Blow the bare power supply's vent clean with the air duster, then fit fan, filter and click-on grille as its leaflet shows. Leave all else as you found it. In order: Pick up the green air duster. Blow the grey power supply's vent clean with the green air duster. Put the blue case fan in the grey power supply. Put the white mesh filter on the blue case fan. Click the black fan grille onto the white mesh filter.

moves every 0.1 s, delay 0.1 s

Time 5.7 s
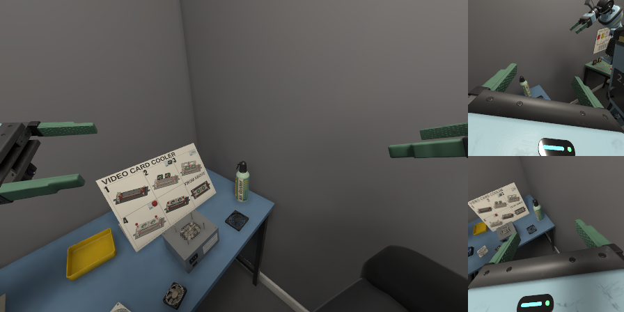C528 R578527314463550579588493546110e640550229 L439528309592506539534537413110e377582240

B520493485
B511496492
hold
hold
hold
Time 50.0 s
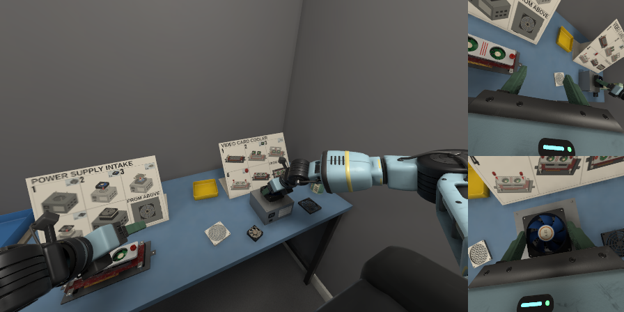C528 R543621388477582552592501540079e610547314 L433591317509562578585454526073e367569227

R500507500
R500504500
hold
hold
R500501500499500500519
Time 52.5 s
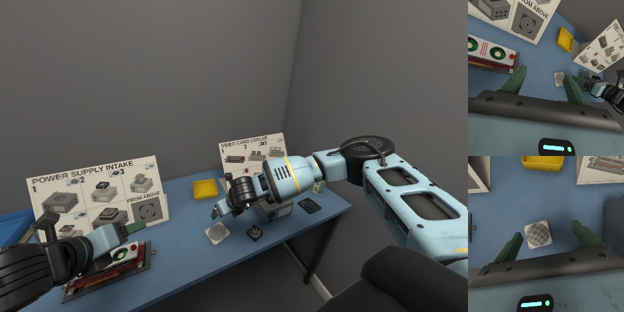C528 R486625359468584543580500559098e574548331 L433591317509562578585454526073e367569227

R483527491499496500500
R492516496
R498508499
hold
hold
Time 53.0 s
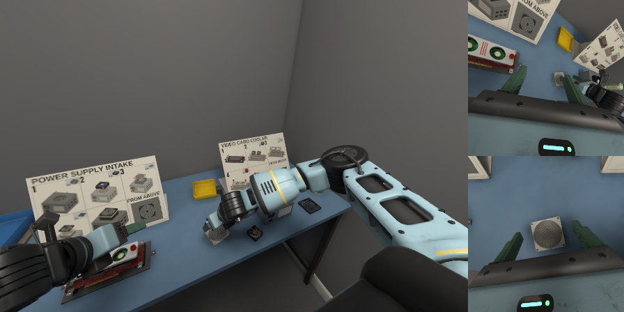C528 R482633357467585541578500562098e569553331 L433591317509562578585454526073e367569227

hold
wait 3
R499508499
R498518498500499500500
R498525498e493513500
R499525499e493513500
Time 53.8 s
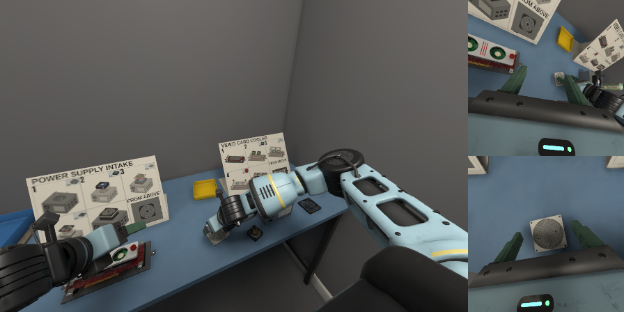C528 R481639356467585541578500563098e567557331 L433591317509562578585454526073e367570227

R499521499
R500517499
R500508500
hold
hold
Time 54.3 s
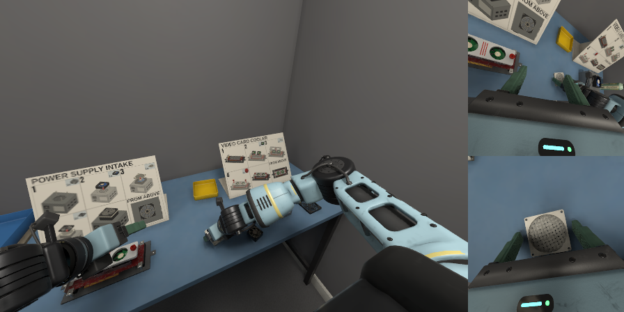C528 R481646356467585541578500563098e566561331 L433591317509562578585454526073e367569227

R500500500500499500460
R500500500500499500460
R500500501500500500460
R500500500500501500460
R500500500500500500490
R500500500500500500490
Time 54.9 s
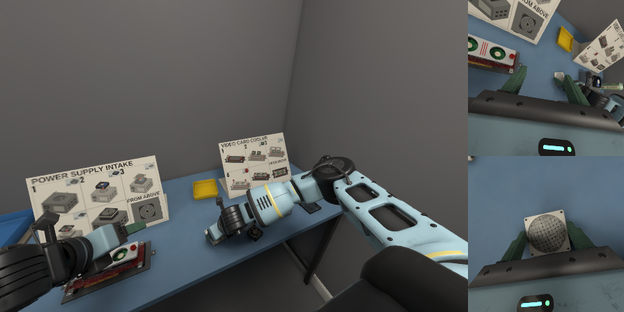C528 R481646356466585541578500563079e566561331 L433591317509562578585454526073e367569227

R500500500500500500490
R500500500
hold
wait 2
R500490500
R501478500
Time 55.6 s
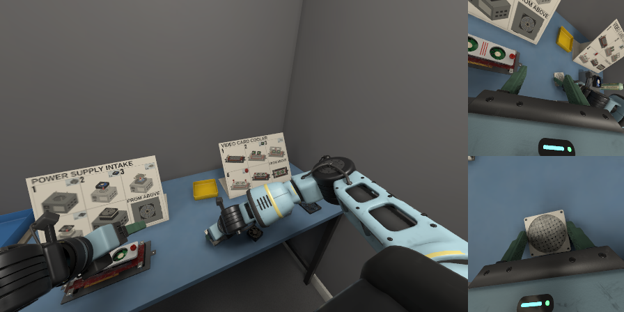C528 R481646356466585541577500563079e566560331 L433591317509562578585454526073e367570227

R504465502500501500500e509476500
R508459503500502500500e512471500
R513458505500503500500
R519463506500503499500
R528464511500504500500
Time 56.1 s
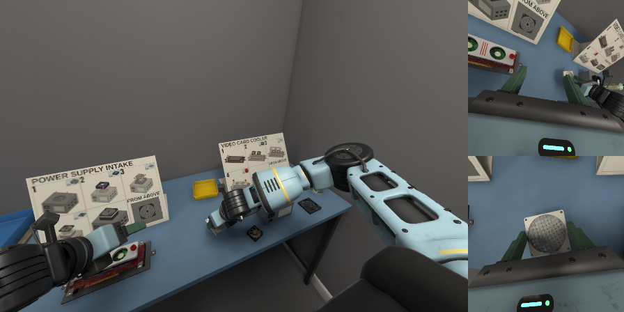C528 R486627357468585542580500561079e575547330 L433591317509562578585454526073e367569227

R537468514499505500500e536481489
R544472516500505500500e540483486
R547475517500505500500e541488483
R545482516499504499500e537494483
R542482516500504500500e534496482
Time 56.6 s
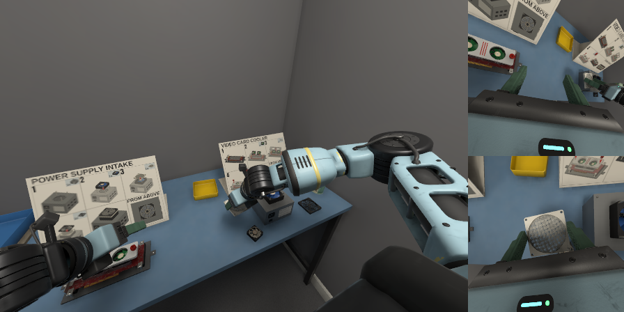C528 R507611365471585545584500554079e596540322 L433591317509562578585454526073e367569227

R544486516500504500500e533499481
R547486516500504500500e532500479
R550488518500505499500
R551493519500506499500
R548509518500507500500
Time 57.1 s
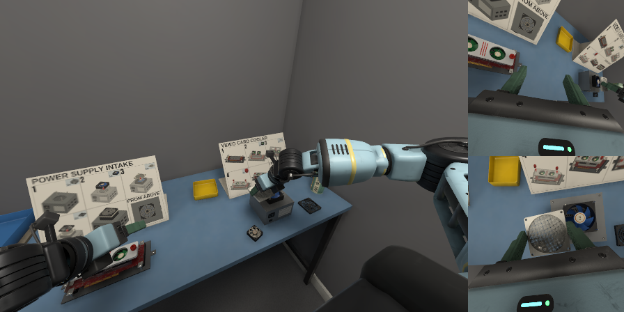C528 R532604375475585547588500547079e613542311 L433591317509562578585454526073e367570227

R540520517500506500500
R522522516500504500500
R505516514
R498508509
hold
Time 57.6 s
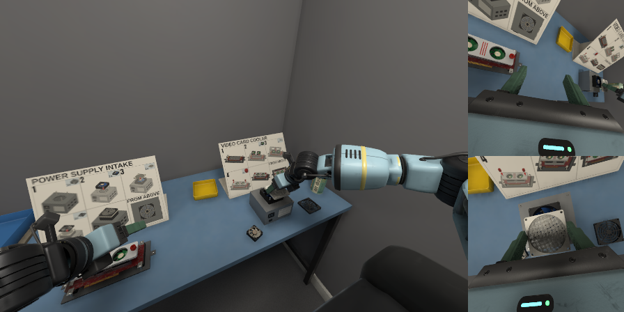C528 R545612383478585548591501540079e615545310 L433591317509562578585454526073e367570227

hold
hold
hold
hold
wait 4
R497501506
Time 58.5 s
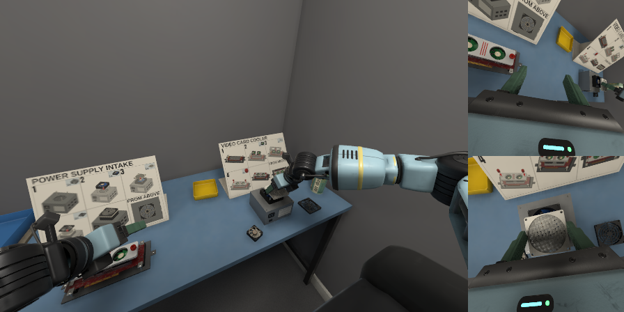C528 R545612383478585548591501540079e615545310 L433591317509562578585454526073e367570227

R495502512
R494505514
R495506512e487495510
R496506507e491497507
R499505503500500500500
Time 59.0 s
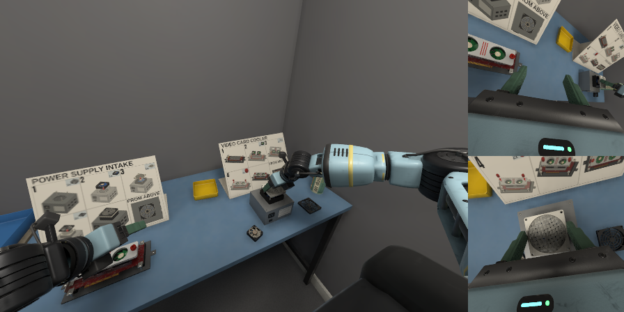C528 R542614389478585548591501540079e610544314 L433591317509562578585454526073e367570227

R501508499
R500507500
R500508500
R500507500
R500504500
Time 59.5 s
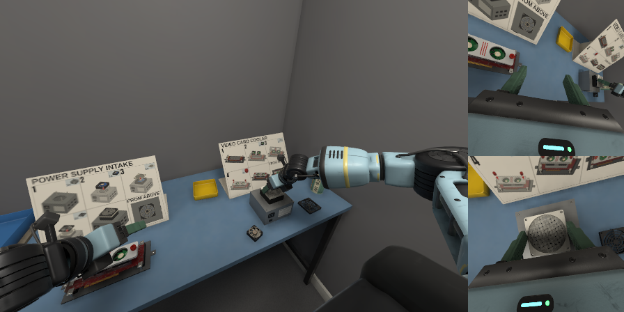C528 R542618389478585548591501540079e609546315 L433591317509562578585454526073e367570227

R500502500
hold
hold
R500501500499500500519
hold
hold
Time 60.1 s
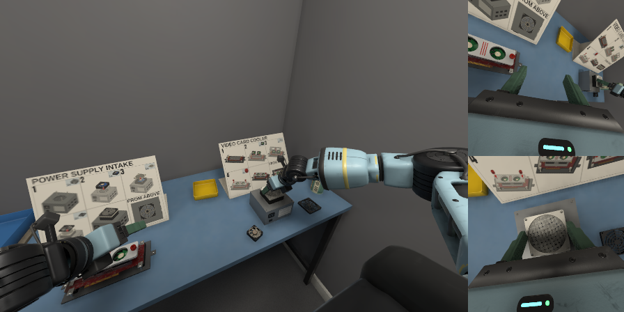C528 R542619389478585548591501540087e609546315 L433591317509562578585454526073e367570227

hold
R501494498
R502486495
R507477493
R516470492
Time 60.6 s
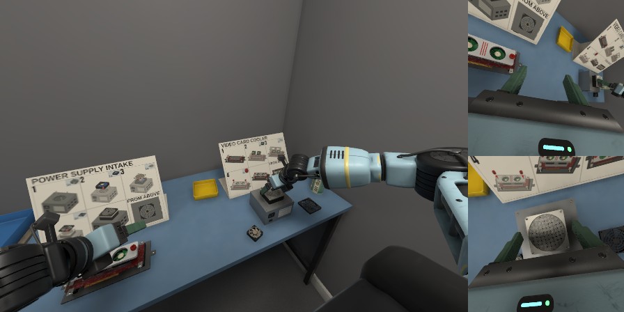C528 R543615387478585547591501541098e612545313 L433591317509562578585454526073e367569227

R528474494501500500500
R540487500
R549499505502500501500
R552505508502499501500
R551509508
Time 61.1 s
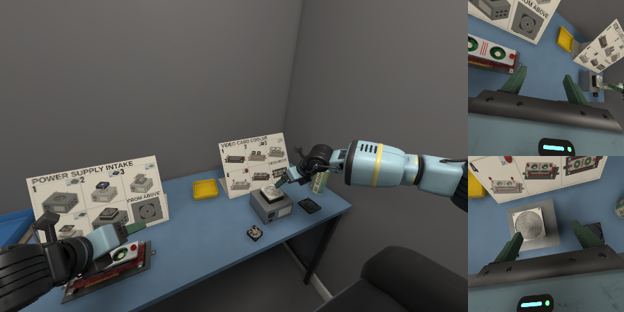C528 R563607387477584550591501541098e624548300 L433591317509562578585454526073e367570227

R550510508502499500500
R548516507
R545524507502500501500
R537533507
R527542506
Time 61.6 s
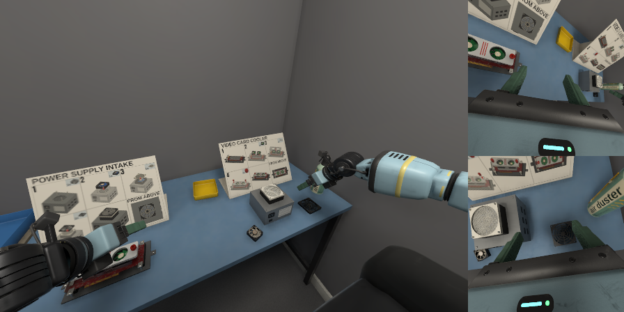C528 R588616391476582552591500542098e629552293 L433591317509562578585454526073e367570227

R516541505
R509532503
R505519502
R502508500
R501502500
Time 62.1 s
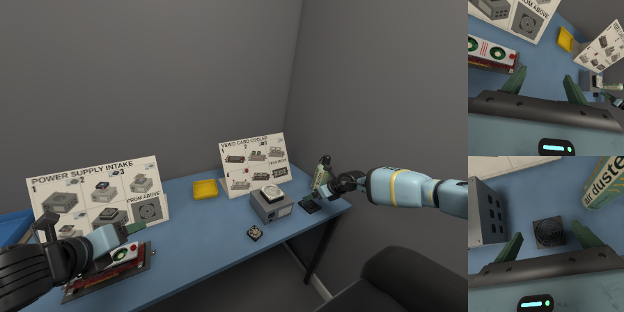C528 R595632393476582552591500542098e626554297 L433591317509562578585454526073e367569227

hold
hold
R499500500
hold
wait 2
R499509502500499500500
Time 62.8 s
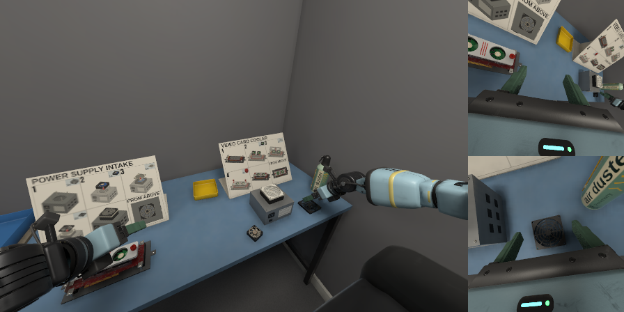C528 R595633393476582552591500542098e626554297 L433591317509562578585454526073e367570227

R497518503
R497524503
R498525502
R500522501e491504510
R500516500
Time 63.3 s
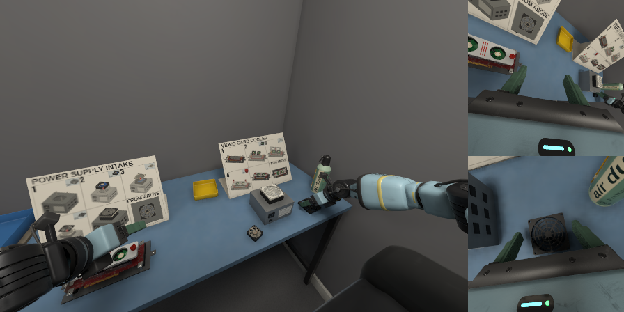C528 R594644394475582552591500542098e622557303 L433591317509562578585454526073e367570227

R500508500
R500504500
R500501500500499500500
R500500500500499500460
R500500500500500500460
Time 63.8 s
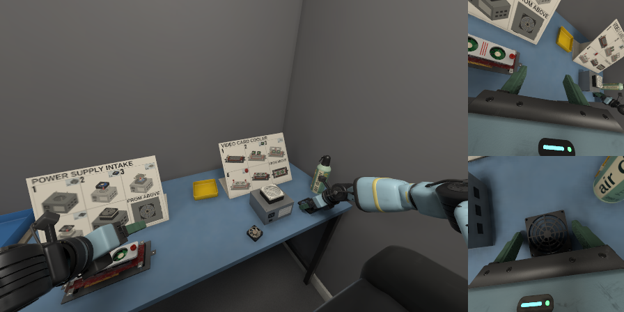C528 R594647394475582552590500543094e621557304 L433591317509562578585454526073e367569227

R500500500500500500460
R500500500500500500460
R500500500500500500490
R500500500500500500490
R500500500500500500490
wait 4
R500490500
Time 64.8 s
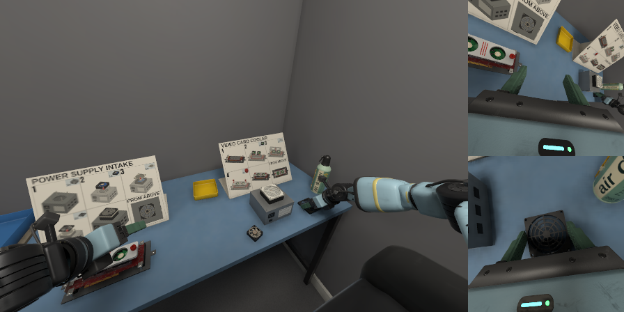C528 R594647394475582552590500543079e621557304 L433591317509562578585454526073e367570227

R499479500
R498467498
R495460496500501500500
R491457494500502500500
R487459492
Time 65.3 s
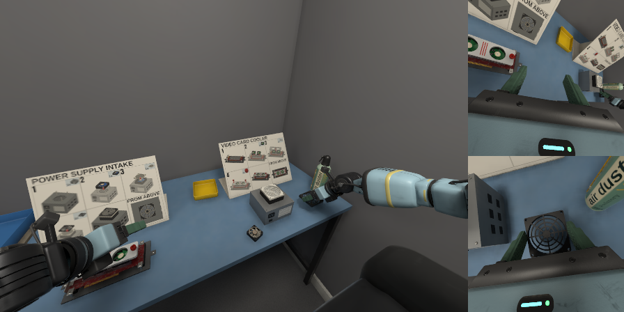C528 R591629393476582552591500542079e627553297 L433591317509562578585454526073e367570227

R480462490500501500500
R472464488500501500500
R463467488499501500500
R458471488
R459477489500500500500
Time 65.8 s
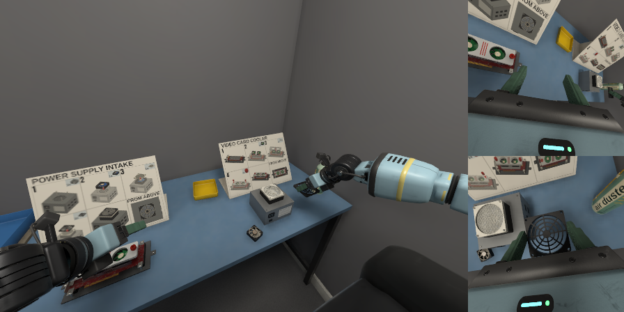C528 R575610386477582552592500540079e629551294 L433591317509562578585454526073e367570227

R462482490
R458485489
R452489488
R455505489
R462519493
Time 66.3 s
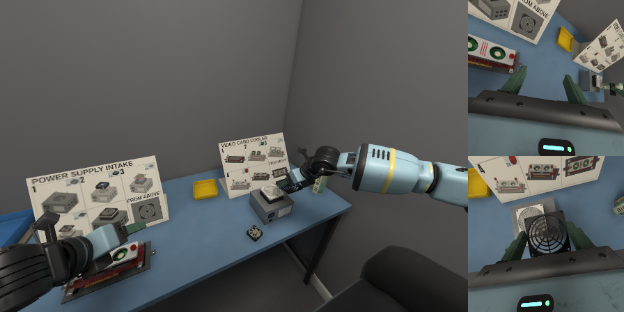C528 R553605381477582553592500540079e623549302 L433591317509562578585454526073e367569227

R475522500500501501500
R488516507
R496509506500500500500e493497507
hold
hold
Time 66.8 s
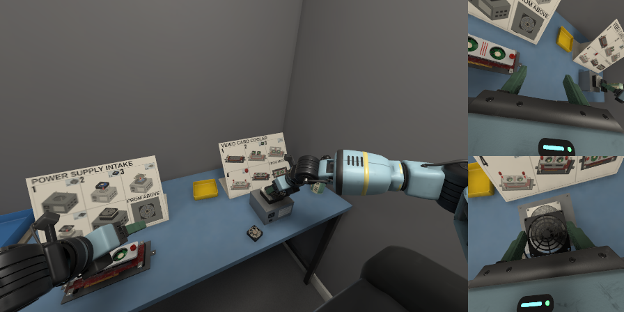C528 R545612382477582553592500540079e617548308 L433591317509562578585454526073e367569227

hold
hold
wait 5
R497501507
R494502514
R493504517
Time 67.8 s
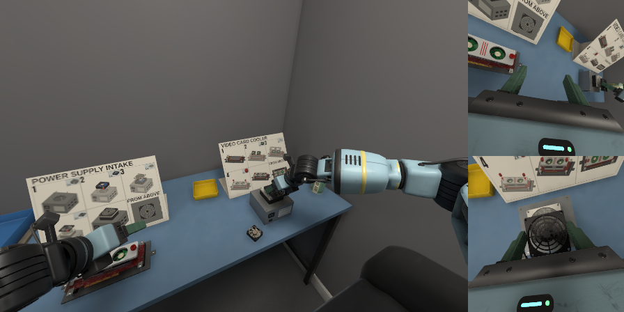C528 R544612385477582553592500539079e615548310 L433591317509562578585454526073e367570227

R494506515
R496507509
R499506503500500500500
R500506500
R500507500
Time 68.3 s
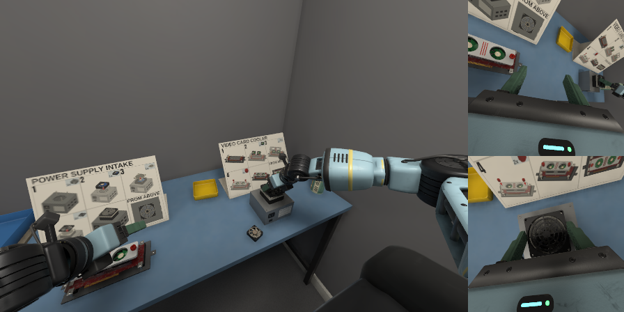C528 R542616389477582552592500540079e612549313 L433591317509562578585454526073e367570227

hold
hold
R500505500
R500508501
R500512501
R499515502
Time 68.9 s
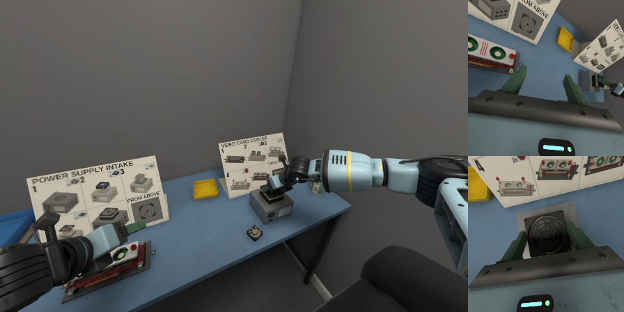C528 R542617390477582553592500540079e611550314 L433591317509562578585454526073e367570228

R499519503
R499521503498500499500
R499521503
R499519503
R499515502
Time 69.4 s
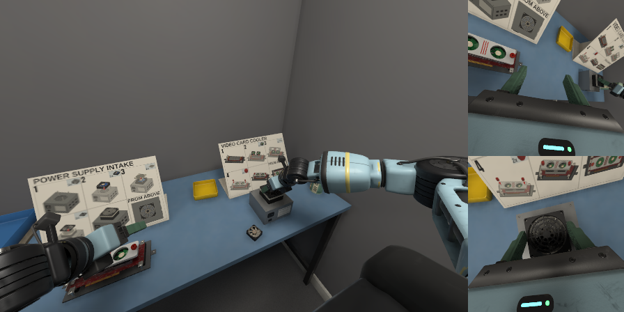C528 R542617391477581554592500539079e611550315 L433591317509562578585454526073e367570229

R500510501
R500504500
R500499499
R500497499
R499495500
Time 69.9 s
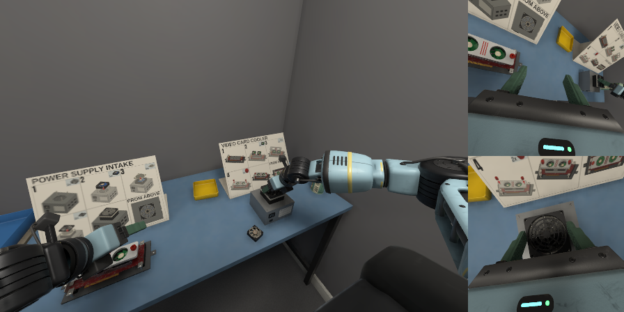C528 R543617389478582553592500539079e612550312 L433591317509562578585454526073e367569227

hold
hold
hold
R500494499
R500495499500500500519
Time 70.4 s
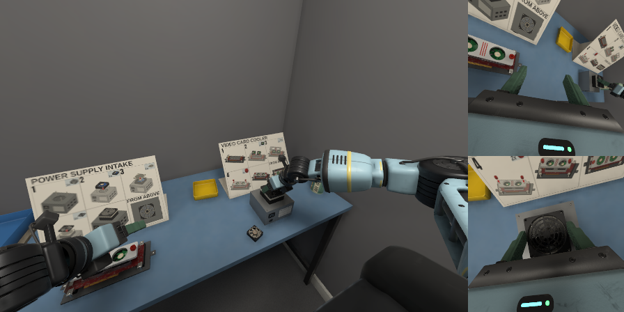C528 R542617389478583552592500540079e611550313 L433591317509562578585454526073e367569227

hold
hold
R502505497
R501503499
R502494497
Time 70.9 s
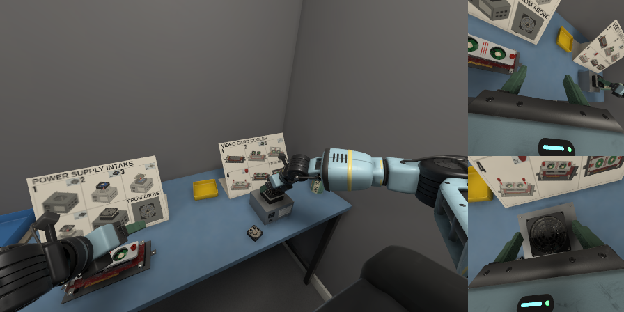C528 R542615389478582552592500540098e612549313 L433591317509562578585454526073e367570227

R503484494e507493494
R503472491e510490491
R504464490500500500500e512492489
R503458492e510491490
R502457496e505489494
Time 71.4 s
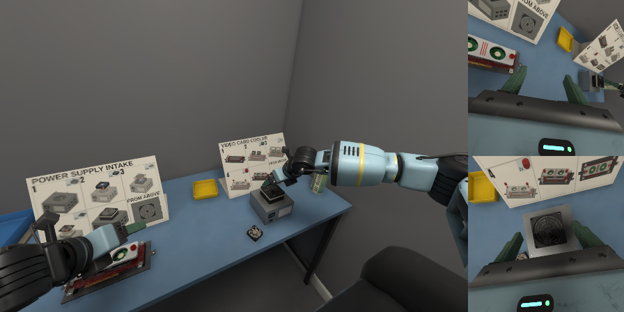C528 R544602385478582552592500540098e617545308 L433591317509562578585454526073e367569227

R500463499
R500476500
R501488500
hold
hold
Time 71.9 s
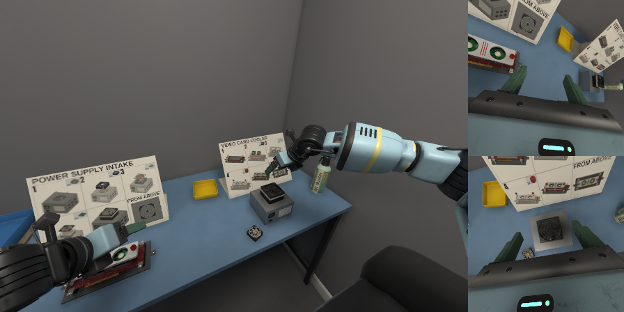C528 R545588384478582552592500540098e617542307 L433591317509562578585454526073e367570227

hold
hold
hold
hold
hold
